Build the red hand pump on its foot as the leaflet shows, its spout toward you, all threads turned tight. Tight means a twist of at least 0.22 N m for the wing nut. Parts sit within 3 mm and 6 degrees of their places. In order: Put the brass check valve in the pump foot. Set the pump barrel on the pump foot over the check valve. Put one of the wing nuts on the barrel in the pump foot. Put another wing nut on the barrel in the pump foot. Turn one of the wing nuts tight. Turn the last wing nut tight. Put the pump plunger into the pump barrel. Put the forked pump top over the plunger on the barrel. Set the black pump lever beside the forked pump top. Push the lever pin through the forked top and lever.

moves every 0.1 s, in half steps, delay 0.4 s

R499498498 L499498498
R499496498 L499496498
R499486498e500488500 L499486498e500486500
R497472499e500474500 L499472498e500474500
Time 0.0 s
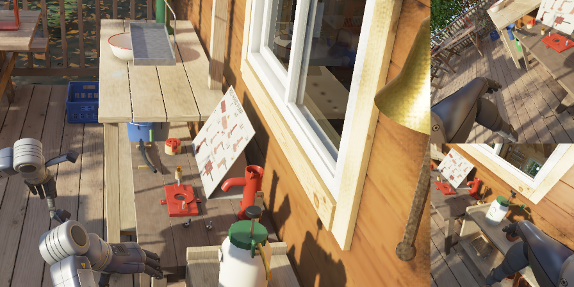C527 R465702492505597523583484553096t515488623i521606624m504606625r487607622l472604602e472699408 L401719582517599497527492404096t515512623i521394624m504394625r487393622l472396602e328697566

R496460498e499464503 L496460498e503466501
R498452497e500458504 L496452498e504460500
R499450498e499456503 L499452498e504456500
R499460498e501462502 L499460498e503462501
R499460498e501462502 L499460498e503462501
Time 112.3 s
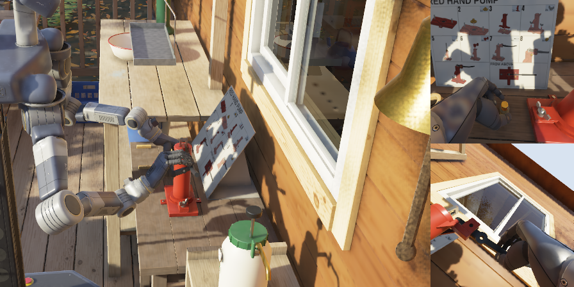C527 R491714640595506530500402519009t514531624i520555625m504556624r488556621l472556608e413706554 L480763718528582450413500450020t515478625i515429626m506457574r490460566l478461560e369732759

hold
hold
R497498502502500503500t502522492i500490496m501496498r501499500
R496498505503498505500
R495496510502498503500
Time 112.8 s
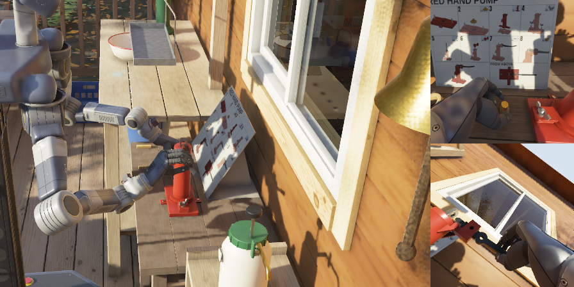C527 R491714641595510530505402517009t514531624i520555625m504556624r488556621l472556608e412706554 L480763718528582450413500450020t515478625i515429626m506457574r490460566l478461560e369732759

R494496513
R495498515
R495498515
R494498513t503522492
R494498513
hold
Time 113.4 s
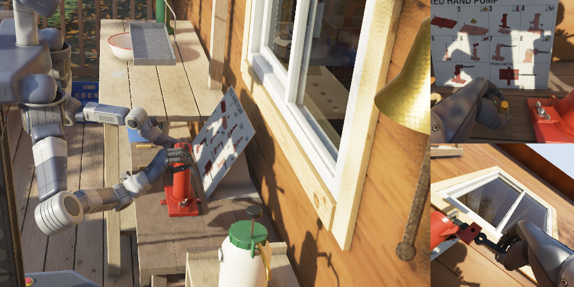C527 R490714643594512531508401515009t514531624i521555625m505556624r488557622l472556608e412707554 L480763718528582450413500450020t515478625i515429626m506457574r490460566l478461560e369732759

hold
hold
hold
hold
hold
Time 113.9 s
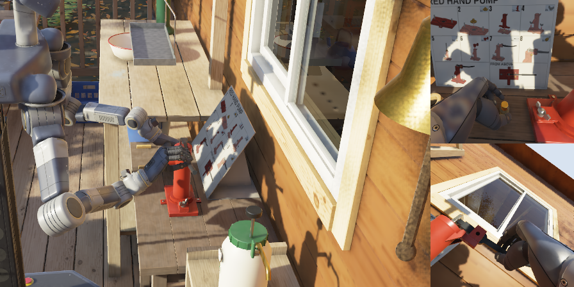C527 R489714646594512531508401515009t515532624i521556625m505556624r488556622l472556608e413709556 L480763718528582450413500450020t515478625i515429626m506457574r490460566l478461560e369732759

R499498498
hold
Rt503523492r500498499
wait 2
R494498506499500498500
R491500513498498494500
R489498516500498493500
R491498515500500493500
R494498509
hold
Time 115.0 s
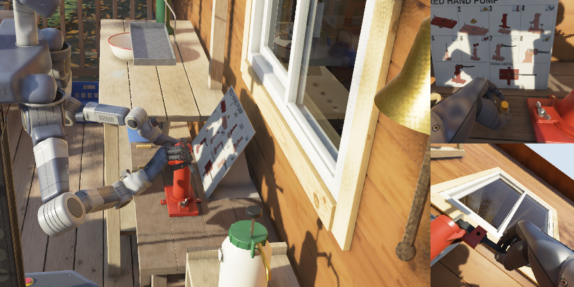C527 R489714646594511531507401516009t515532624i521556626m505556624r488556622l472556608e414709556 L480763718528582450413500450020t515478625i515429626m506457574r490460566l478461560e369732759

hold
Rt502511497i499494498m500498499r500499500 Lt500493500i500506500
Rt499500500i500499500m500499500r500499500
Rt500499500i500502500m500502500r500502500l500502500 Li500506500
Rt500498500i500503500m500503500r500504500l500503500 Lt500495500i500507500
R497500499t500498499i500505500m500505500r500505500l500505500 Lt500495500i500506500
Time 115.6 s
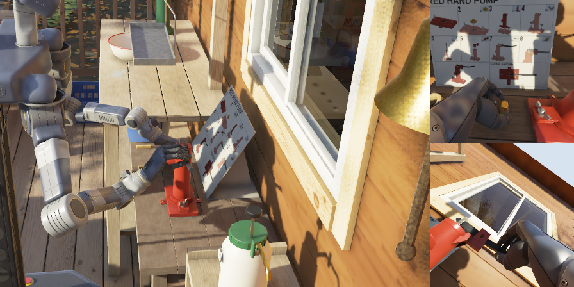C527 R488714649595508532503401516009t515532624i521556626m505556624r488556621l472556608e415711558 L480763718528582450413500450020t515478625i515429626m506457574r490460566l478461560e369732759

Rt500494499i500511500m500509500r500510500l500509500 Li501507500
Rt500492499i500512500m500511501r500510500l500511501 Li500502500
Rt500494500r499509500l500511501 Lt500493498i501510497r500499499l501500499
Rt500499501i500504500m499505501 Lt501485495i502516494m500500497r500500497l501500497
Rl500504500 Lt502479492i504522491
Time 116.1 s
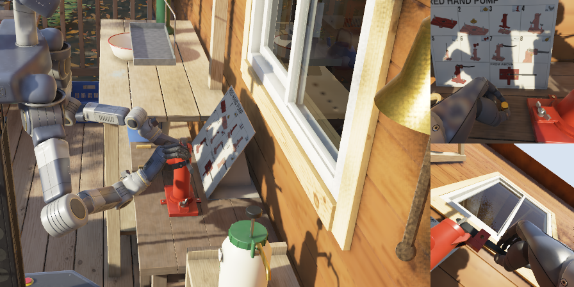C527 R488714649595508532503401516016t515527625i521559626m505559624r488559621l472559608e415711558 L480763718528582450413500450007t515469625i515438626m506457574r490460566l478461560e369732759

Rt500502500r500501500 Lm500500497r500500497
Lt502479493m500500497r500500497l501500497
Lm500500497r500500497
Lm500500497r500500497
Lm500500497r500500497l500500498
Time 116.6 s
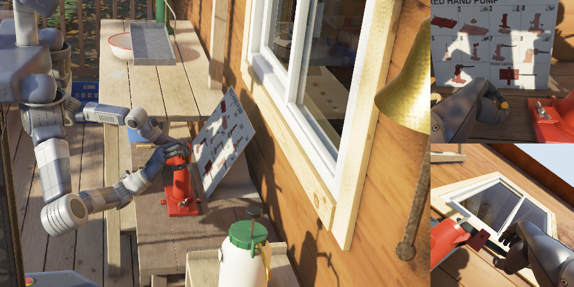C527 R488714649595508532503401516033t515522625i521570626m504570625r487570621l473572609e415711558 L480763718528582450413500450004t515467624i516441626m506456572r490460564l479461557e369732759

R489498498 L497486499
R473496491 L497466499m500500497r500499497l500499498
R459494484498498504500 L494448499503502498500
R453494478498496511500 L489436498510508494500m500500497
R462494474496496519500 L482432497517514489500r499499499l500499499e503478531
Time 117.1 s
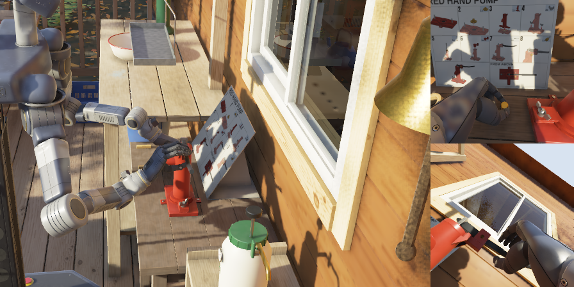C527 R488714649595508532503401516032t515523624i521570626m504570625r488571621l473573609e415711558 L480763718528582450413500450004t515467624i516441626m506456568r490460560l479461554e369732759

R481494474493494526500 L475440494521518484500e495474534
R495494477490492530500 L474448493524522482500m500499499r499499499e489474531
R500496478490492533500 L474450493524522482500e489474528
R500498474492492531500 L474450488525522484500r500498499l500499499
R500498467493490530500 L475454483525522484500
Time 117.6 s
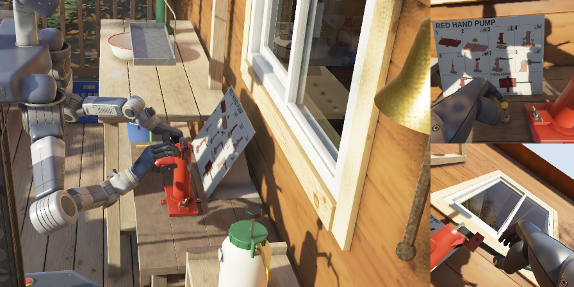C527 R479713644593516533510402518032t515523624i521570626m504570625r488571621l473573609e409704551 L478749717529584454411507456004t515467624i516441626m507456564r490459557l479460552e371729763

R500500455500490522500 L478456476524522482500
R500504441510490508500 L480458472524522482500
R501508438517490496500 L481462467524522482500
R499508451516492488500 L483466459524522482500
R498506471511496488500 L484468456525522484500
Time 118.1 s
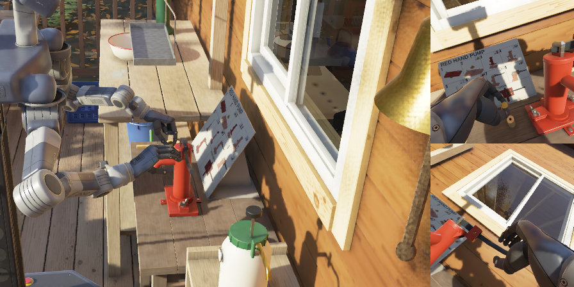C527 R478714637581545538536411528032t515523624i521570626m504570625r488571621l473573609e404682543 L472736715535588468407530479004t515467624i516441626m507455563r490457556l478458551e368722771

L485468455525522484500
R497500499502500499500 L484468453524522482500
L484470453524522482500e542486506
L484470453524522482500e549482507
L486470452524522482500
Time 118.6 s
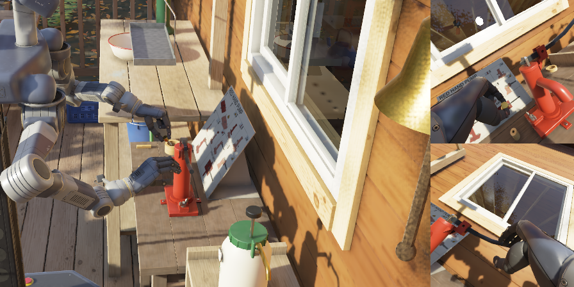C527 R479715624579538549532408521032t515523624i521570626m504570625r488571621l473573609e399674541 L467726706544588481412546507004t515467624i516441626m507455563r490457556l478458551e373719774

L484470453526522481500t504479493
L484470453526524481500
L485470455524522482500
L485470455524522482500
L487476454524522482500
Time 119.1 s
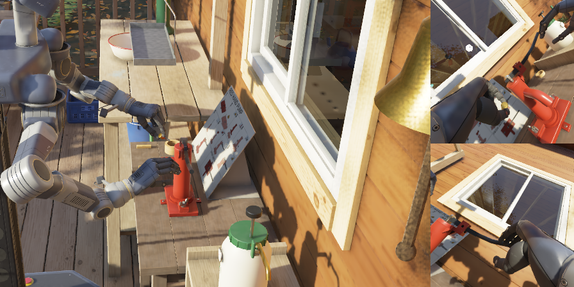C527 R478715624579538549532407520032t515523624i521570626m504570625r488571621l473573609e399674541 L464718693555583491425555536004t515467624i516441626m507455563r490457556l478458551e385715776

L492482453524522482500
L494490454525522484500e559466484
L499500453525522484500t501479493e556464483
L504508455524522482500
L507518455524522482500
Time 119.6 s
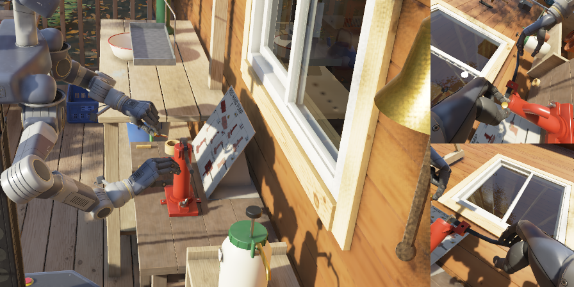C527 R478715624579538549532407520032t515523624i521570626m504570625r488571621l473573609e399674541 L462710680567574497445553564004t517467625i516441626m507455563r490457556l478458551e401709773

L510522456524522482500
L514524455524522482500
L521520466519518485500
L527512483512512492500
L521506496505506497500
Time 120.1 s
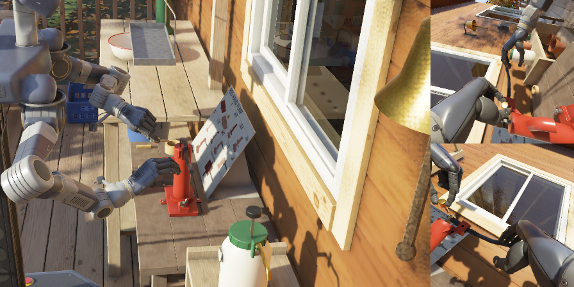C527 R479715624579538549532407520032t515523624i521570626m504570625r488571621l473573609e399674541 L463710667578563498468542585004t516467625i516441626m507455563r490457556l478458551e415701768

L508500502
L499498503
hold
hold
hold
